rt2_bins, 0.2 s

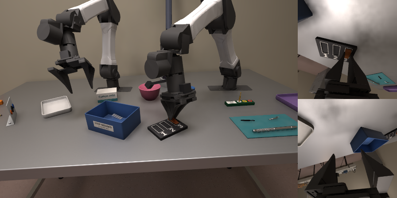R 330 -330 114, 49 25 -84, -21 96 16, 75. L 388 6 28, 24 14 -96, -63 77 -5, 15. Camera 900 -8 332, -90 -11 -42, -10 99 -5

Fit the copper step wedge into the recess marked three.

0 128 128 128 128 128 128 0 129 129 129 128 128 129 211
